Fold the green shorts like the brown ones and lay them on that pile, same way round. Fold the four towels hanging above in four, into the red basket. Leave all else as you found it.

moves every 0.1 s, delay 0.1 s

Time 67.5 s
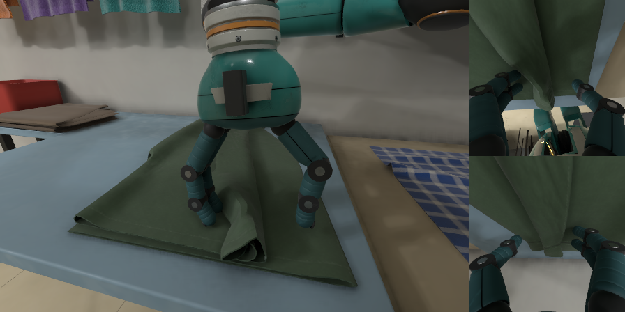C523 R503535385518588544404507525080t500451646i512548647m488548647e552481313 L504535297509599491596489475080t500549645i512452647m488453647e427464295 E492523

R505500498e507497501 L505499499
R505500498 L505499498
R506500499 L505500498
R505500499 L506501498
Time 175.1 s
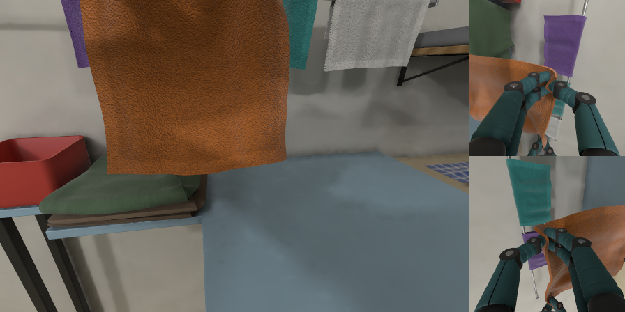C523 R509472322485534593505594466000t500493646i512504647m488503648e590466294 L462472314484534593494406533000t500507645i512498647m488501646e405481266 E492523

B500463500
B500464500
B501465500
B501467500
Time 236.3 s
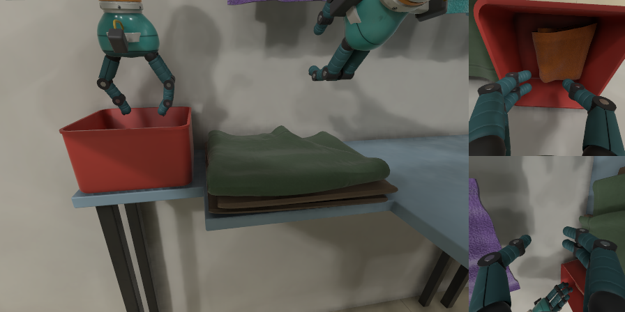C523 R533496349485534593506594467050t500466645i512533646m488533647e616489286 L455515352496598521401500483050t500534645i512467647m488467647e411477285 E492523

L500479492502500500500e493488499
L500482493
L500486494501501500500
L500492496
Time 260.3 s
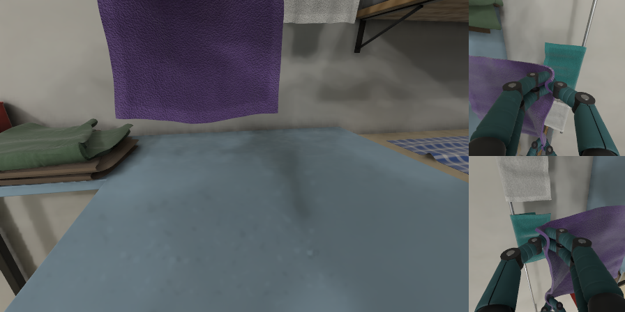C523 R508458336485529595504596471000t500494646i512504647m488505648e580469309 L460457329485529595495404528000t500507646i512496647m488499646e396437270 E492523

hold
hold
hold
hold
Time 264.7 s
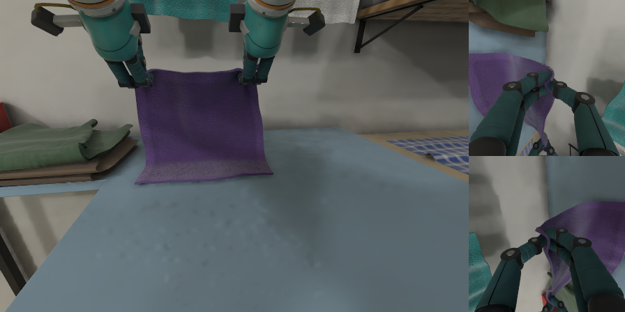C523 R504506359487558580510581442000t500495646i512504647m488505648e587478306 L457506351486558580491419558000t500507645i512497647m488499646e397460278 E492523

R498511512 L498511512498500499500
R498511511499500500500 L498511511
R499511511498500500500 L498511511499500500500
R499510510 L499510510499500500500
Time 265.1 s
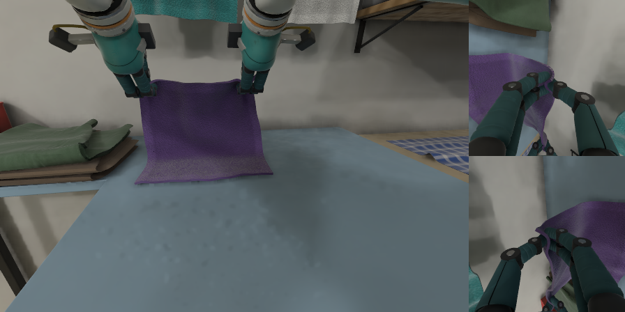C523 R503511364487560579510580441000t500495646i512504647m488505648e585480306 L456511356487560579490420559000t500507645i512497647m488499646e399463279 E492523

R499509510499500500500 L499509510498500500500
R499508510499500500500 L498508510
R498508509498500500500 L498508509499500500500
R498508508 L499508509
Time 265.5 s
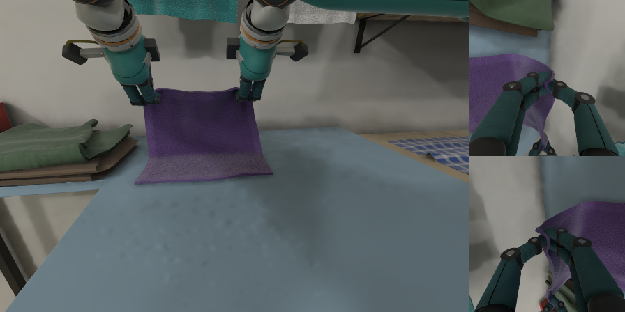C523 R503514368487562578510579439000t500495646i512504647m488505648e584481307 L455514360487562578490421561000t500507645i512497647m488499646e400464280 E492523

R499507509499500500500 L499507509499500500500
R500506509499500499500 L499506508498500500500
R499506507 L499506507
R498505506499500500500 L499506506
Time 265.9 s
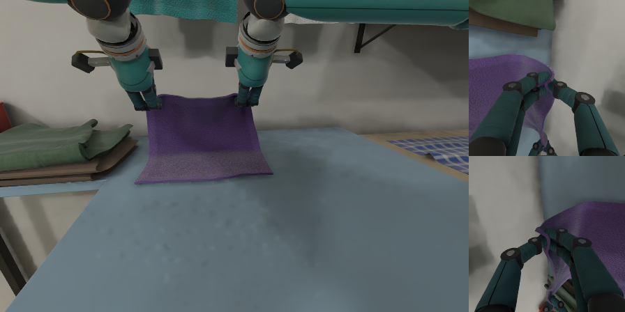C523 R502518372488563576511577437000t500495646i512504647m488505648e582482307 L454518364487563576490423563000t500507645i512497647m488499646e402466281 E492523

R499505506 L499505506499501499500
R499503504499500500500 L500503504
L499500502500500500500
hold
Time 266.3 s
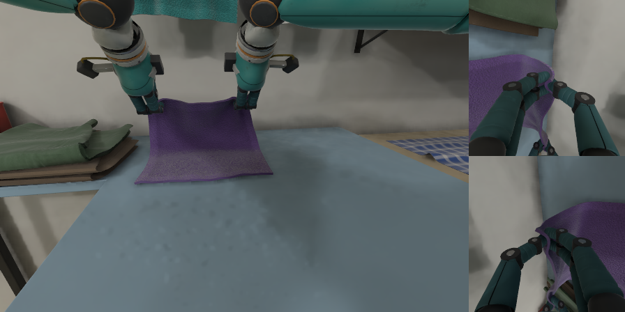C523 R502520374488564575510576436000t500495646i512504647m488505648e581483307 L454520366488564576490423563000t500507645i512497647m488499646e402467281 E492523

hold
hold
hold
L500500499
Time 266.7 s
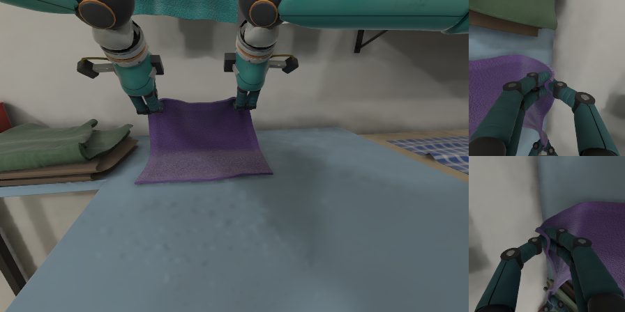C523 R502520374488564575510576436000t500495646i512504647m488505648e581483307 L454520366488564576490423563000t500507645i512497647m488499646e402467281 E492523

R501500497 L501500497499500500500
R502500494499500500500 L502500494
R503500493498500500500 L503500493498500500500
R503500492498500500500 L503501492
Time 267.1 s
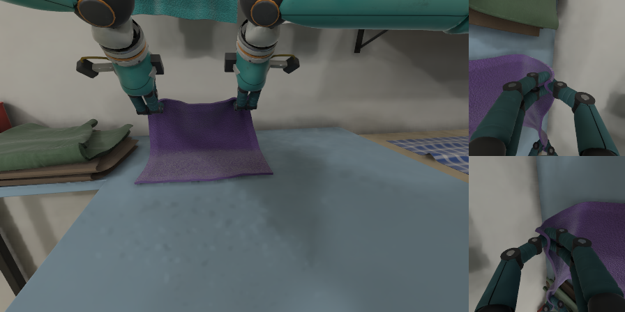C523 R502520373488565575511576436000t500495646i512504647m488505648e581483307 L455520365488565575490424564000t500507645i512497647m488499646e402467281 E492523

R503501490498500500500 L503501491498500499500
R502502490498500500500 L503502490497500499500
R502502490498500500500 L503503489
R503503489498500499500 L503504488498500500500
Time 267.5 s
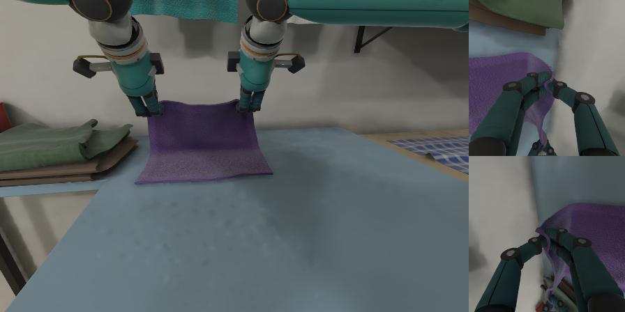C523 R503520368488567573511574434000t500495646i512504647m488505648e584483306 L456520361488568573489426567000t500507645i512497647m488499646e401466281 E492523

R503505488498500499500 L502506488498500500500
R502507488498500500500 L503507488498500500500e500498500
R502508488497500500500 L503508488498499500500
R503509488 L503507488497500500500
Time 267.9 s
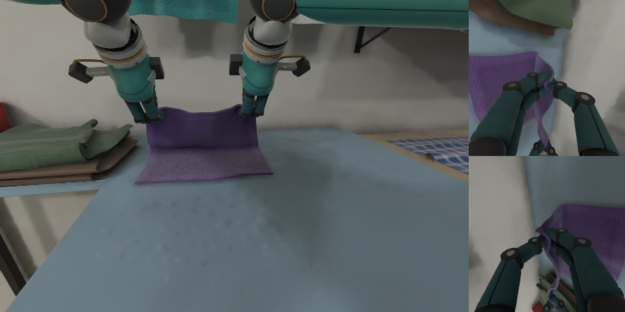C523 R505522364488569571511572432000t500495646i512504647m488505648e585483306 L457523356488569571489428568000t500507645i512497647m488499646e401466280 E492523

R503509489498500499500 L503509488497500499500
R503509489497500499500 L502509489498500499500
R502510489497500500500 L502510489497500500500
R503511490497500500500 L502511489497500500500
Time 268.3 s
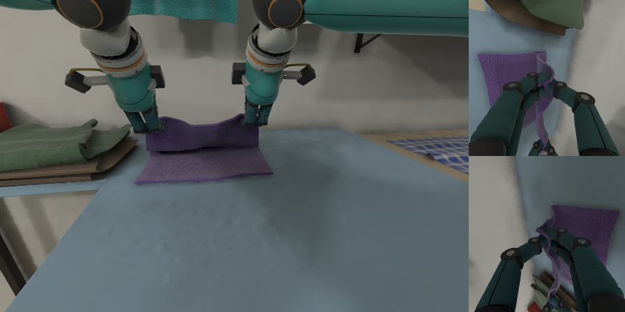C523 R506527358489572568512569429000t500495646i512504647m488505648e587485305 L458527350489572568488431571000t500507645i512497647m488499646e400468280 E492523

R503511490497500499500 L503511490497500500500
R502511491497500499500 L502511491497500500500
R501511491 L502511491498500499500
R501511492498500500500 L501511492498500499500
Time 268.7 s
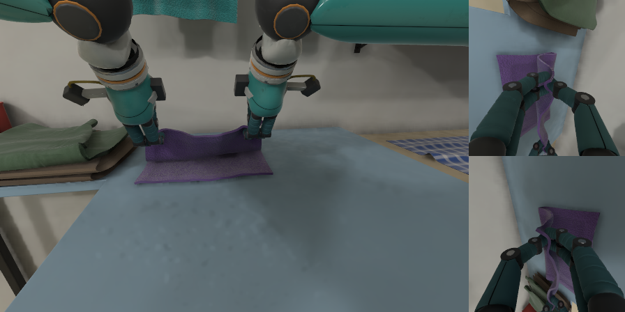C523 R507532354489575565512566426000t500495646i512504647m488505648e588487304 L459532346488575565488434574000t500507645i512497647m488499646e400470280 E492523

R501511493498500500500 L501511493498500500500
R501510494498500500500 L501510493498500500500
R501510494498500500500 L501510494498500499500
R501509495498500500500 L501509495498500499500
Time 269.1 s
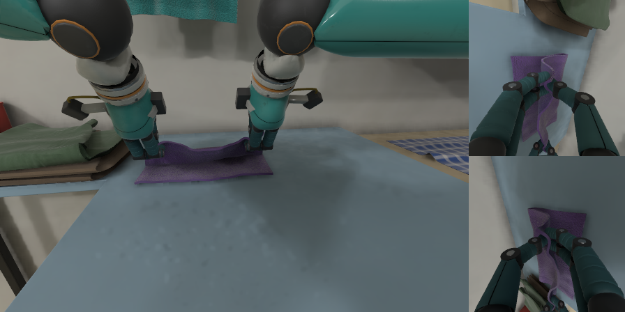C523 R508536350489577563512564424000t500495646i512504647m488505648e589489303 L460536342489577563487436576000t500507645i512497647m488499646e400472280 E492523

R501509495498500499500 L501509495498500500500
R501509496 L500509496
R500508497499500500500 L500508497499500500500
R500506498498500500500 L500507497
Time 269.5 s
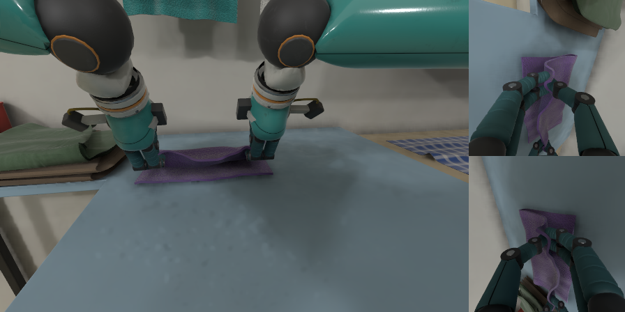C523 R508540349490578562513563423000t500495646i512504647m488505648e589491303 L460540341489578562487438577000t500507645i512497647m488499646e400474280 E492523

R500504498 L500504498499500500500
hold
R500500500
hold
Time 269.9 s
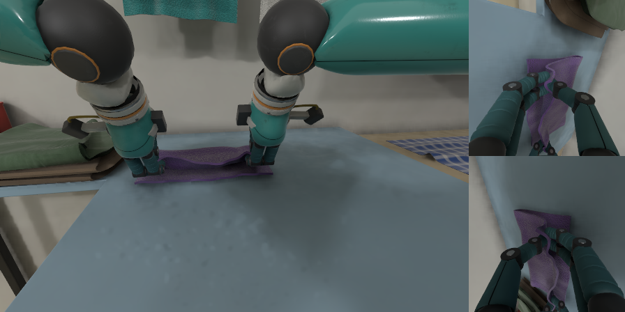C523 R508542348490579561513561422000t500495646i512504647m488505648e589492302 L460542340489579561487439578000t500507645i512497647m488499646e401475280 E492523

Rt500529481i500477487m500475485 Lt500473482m500520488
Rt500520487i500486491m500484490 L500499501t500481488i500514491m500511493
Rt500500496i500502497m500501496 L500499501500501499500t500499497i500497498m500494499
Rt500486500i500514500m500513499 Lt500513500i500485500m500482501
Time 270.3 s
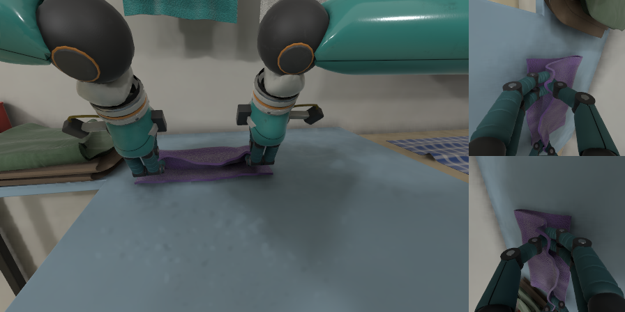C523 R508542348490579561513561422000t500495645i512505647m488506648e589491302 L460542340490579561487439578000t500507645i512496647m488499645e400474280 E492523

Rt500483501i500516501m500515500 Lt500516501i500483500m500480502
Rt500483502i500515501m500515501 Lt500516502i500484501m500481502
Rt500493500i500507500m500507500 Lt500507501i500493501m500492501
R500500500501499500500t500499500i500501500m500501500 Lt500501500i500498500m500498500
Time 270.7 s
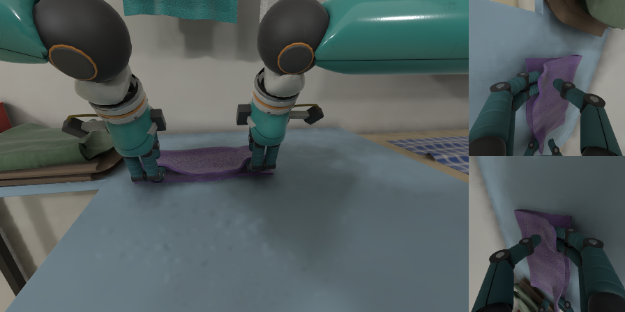C523 R508542348490579561513561422025t500478646i512520647m488521647e589491302 L460542340491579561487439578026t500522646i512480647m488479647e400474280 E492523

Li500501500m500502500
R500500500500500500500 Lt500498500
hold
hold
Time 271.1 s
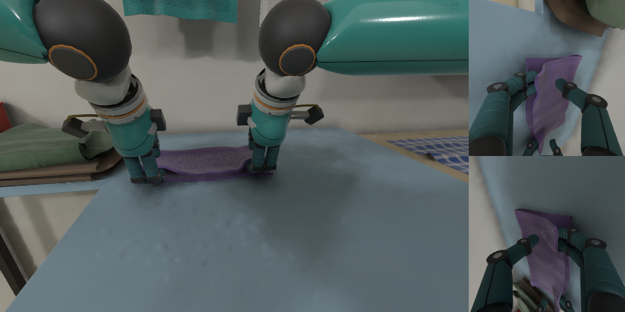C523 R508542348490579561513562423024t500479645i512520647m488520647e589491302 L460542340491579561487439578025t500522646i512479647m488480647e400474280 E492523

hold
R500500496 L500500497
R501500493499500500500 L501500493
R502500491 L501500490
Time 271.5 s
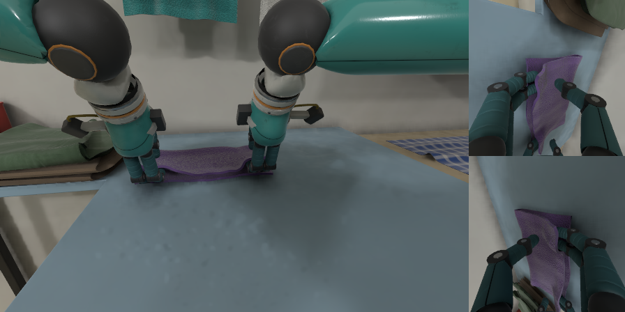C523 R508541347490579561513562422024t500479645i512520647m488520647e589492302 L460542339491579561487439578024t500521646i512480647m488480647e400475279 E492523

R501499489499500500500 L502500489499500500500
R501499489 L501499489
R502498489498500500500 L502498489498500501500
R502495489496500499500 L502495489497500500500
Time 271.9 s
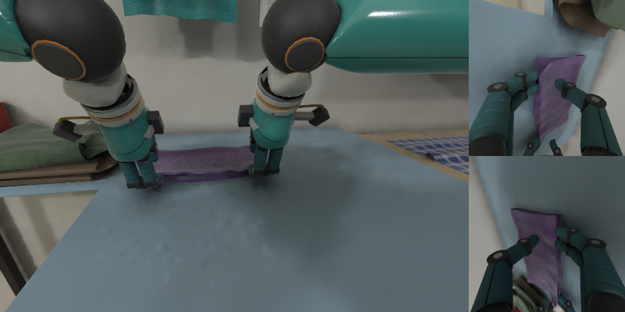C523 R509541343490579560513561422024t500479645i512520647m488520647e590492302 L461541335490579560487439578024t500521646i512480647m488480647e399474279 E492523

R501491490496500499500 L502491490496500499500
R501488491496500499500 L501488492495500499500
R501487493495500499500 L501486493495500500500
R500486495495500500500 L501486495495500500500
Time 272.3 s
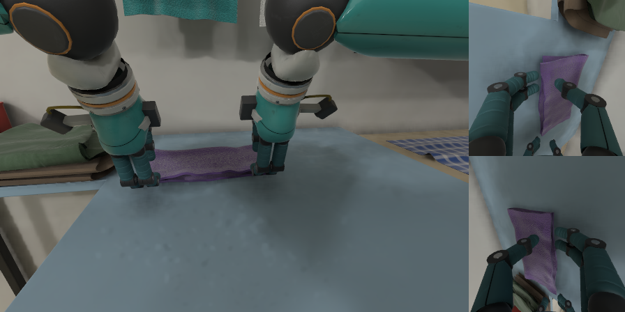C523 R510538338491583555514556418024t500479645i512520647m488520647e590489302 L462538331491583555487444582024t500521646i512480647m488480647e398472279 E492523

R500487496495500500500 L500488497496500499500
R500488497496500499500 L500488498496500499500
R500489498497500499500 L501489498496500500500
R500490499497500500500 L500490500497500500500
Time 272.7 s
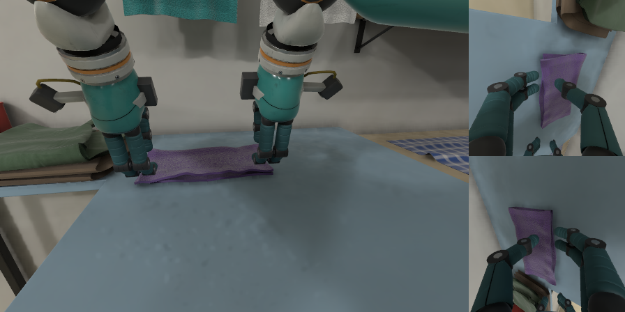C523 R510532336492587549514550415024t500479645i512520647m488520647e590485304 L462532328492587549486450586024t500521646i512480647m488480647e398467279 E492523

R500492500497500500500 L500492500498500500500
R500495501 L500495500
L500498500499500500500
R500500500
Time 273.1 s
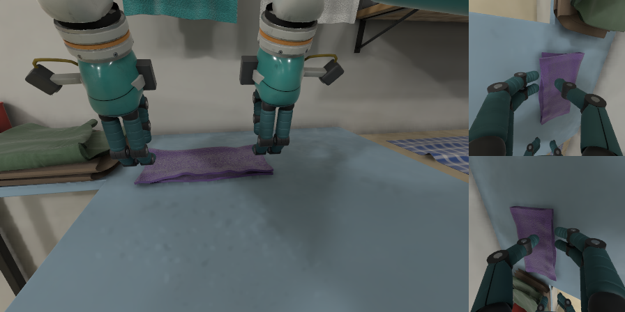C523 R510529336492588546515547413024t500479645i512520647m488520647e590484304 L462529328492588547486452587024t500521646i512480647m488480647e398465279 E492523

hold
R501500500t500496500i500504500m500504500 Lt500504500i500497500m500496500
R503498500501500500500t500488500i500512500m500512500 L501499502500497499500t500511500i500490500m500489500
R506497500503500500500t500488500i500512500m500512500 L502498503499494497500m500490500
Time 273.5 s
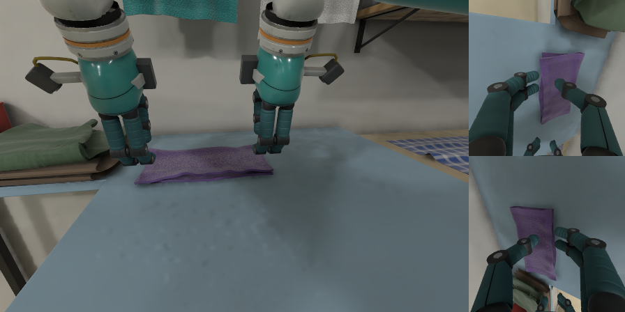C523 R510529336492588546515547413028t500477645i512522647m488522647e590483304 L462529328492588546485453587028t500523646i512478647m488478647e398465279 E492523

R508496501504500500500t500491500i500509500 L502497504499492497500
R508495501504500501500 L502497505499491497500
R509494501504500501500 L503496505498490496500
R510494501504500500500 L503496505498490496500
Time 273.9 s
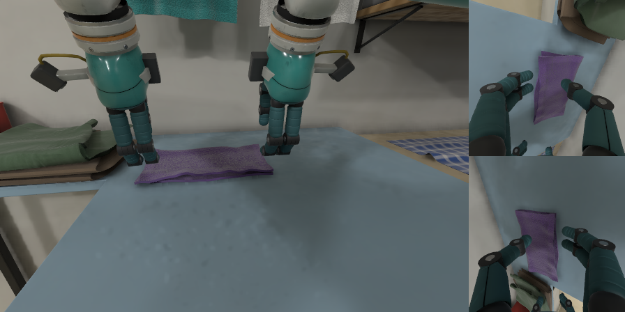C523 R513527337491585551514552416049t500466646i512532647m488532647e594482302 L463528330490589544473455585045t500532646i512470647m488470647e400465280 E492523

R511493502505501500500 L503497506498489496500e506497504
R511492502506501501500 L504497507498488496500
R512492502506500501500 L505498507498488496500
R512492503506500501500 L505498507498487495500
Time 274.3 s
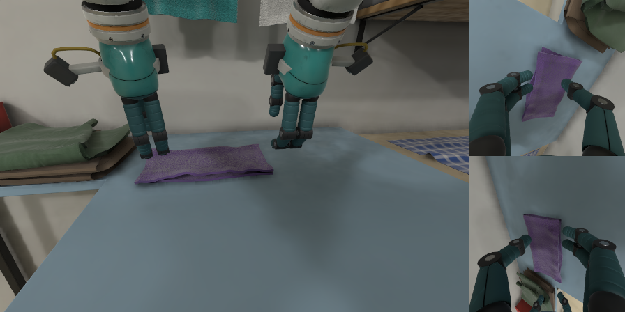C523 R518524337491582557513558419049t500466646i512533647m488533647e598481301 L464526333489591540458459581045t500532646i512470647m488470647e403465282 E492523

R512491503506500501500 L505498508498487495500
R512490503506500501500 L504498509498486495500
R513490503507500500500 L505499509498485494500
R513490503507500500500 L506499509498485494500
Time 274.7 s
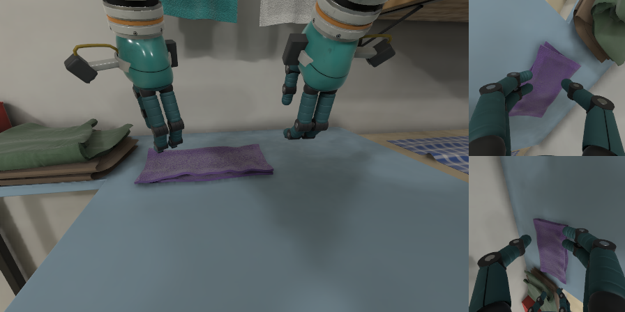C523 R523519339489575565512566426049t500466646i512533647m488533647e606478297 L467525336488593535437466570045t500532646i512470647m488470647e408466284 E492523

R512489504507500501500 L506500509497485494500
R512489504507500501500 L507500510497485494500
R513489504507500501500 L507501510498484495500
R513488506508500501500 L508501511498484495500
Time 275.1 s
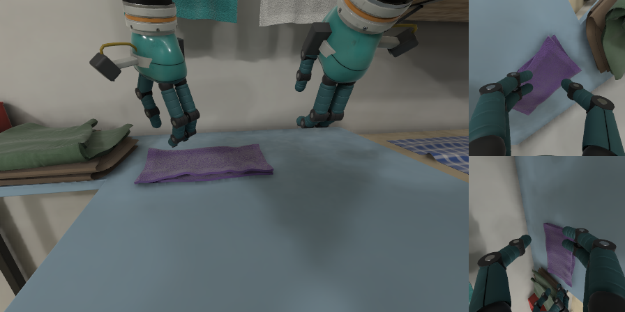C523 R528515341488569572511573432049t500466646i512533647m488533647e610476294 L469525340489595530422474556045t500532646i512470647m488470647e411468286 E492523

R512488507508500501500 L510501511498485494500
R511488507507500501500 L510502512497485494500
R511488506507500501500 L510504512497485494500
R511487506507500501500 L510505512498485495500
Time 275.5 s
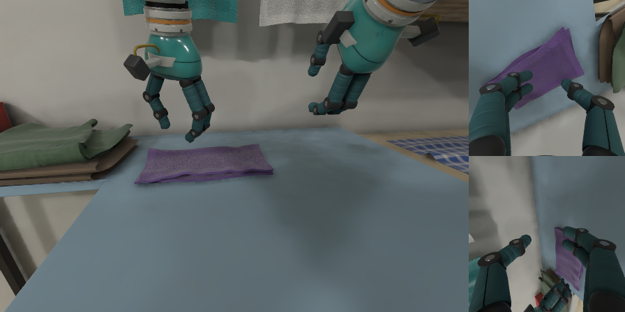C523 R534509344487559580510581442049t500466646i512533647m488533647e617473288 L474526346491597523407484534045t500532646i512470647m488470647e420470289 E492523

R510488506507500501500 L510506512498485495500
R509489506507500501500 L510506511498486495500
R508490505506500501500 L509507510498486495500
R507490504506500501500 L508507510498487495500
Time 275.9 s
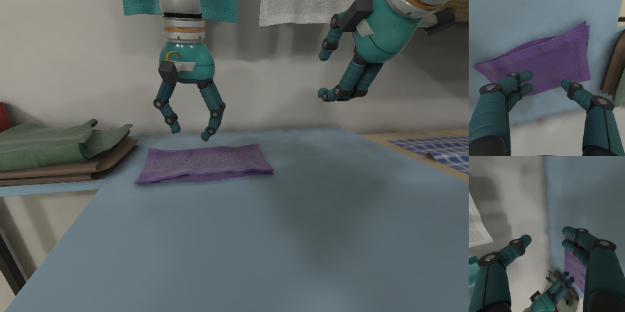C523 R538503347486550585508586450049t500466646i512533647m488533647e621470284 L478528351494598519401492513045t500532646i512470647m488470647e427473291 E492523

R506490503506500500500 L507508509499488495500
R505491502506500500500 L506508507499488495500e509503501
R505492502505500501500 L504509506499489496500e507502501
R505493503505500501500 L503510505499491497500
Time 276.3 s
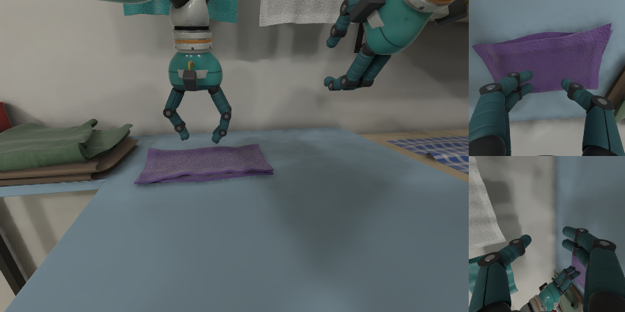C523 R541499348486543589507590458049t500466646i512533647m488533647e623469282 L481532354498599516400499494045t500532646i512470647m488470647e431475291 E492523

R504494503505500501500 L503516503499494498500
R503494502504500501500 L502519503499496498500
R503495501503500500500 L502524502499497499500
R503496501503500500500 L501523501500498499500
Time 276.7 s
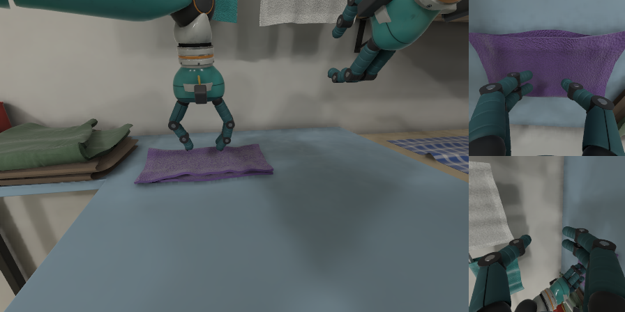C523 R542496349485537592506593464049t500466646i512533647m488533647e624468280 L482539356500599514401502485045t500532646i512470647m488470647e434479291 E492523

R501497501 L500514501
R500499500
hold
hold
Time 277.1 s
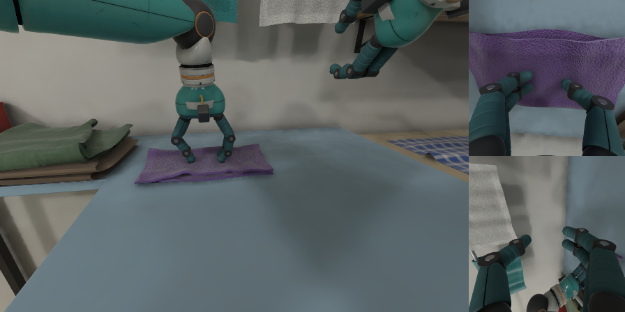C523 R543495350485535593506594466049t500466646i512533647m488533647e625468280 L482544356501599514401503484045t500532646i512470647m488470647e435481291 E492523

L500501500
hold
L500502500
L500503500
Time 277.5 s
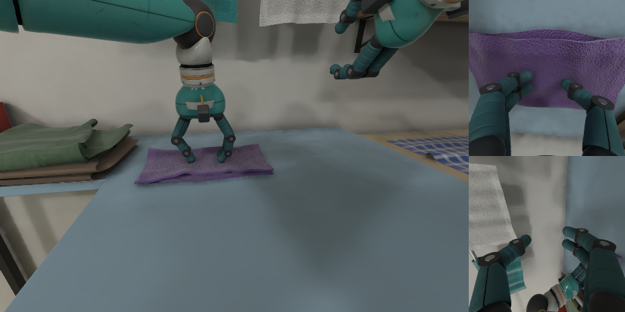C523 R543495350485535593506594466049t500466646i512533647m488533647e625468280 L482544356501599514401503484045t500532646i512470647m488470647e435481291 E492523

hold
L500503500
Li500499500
hold
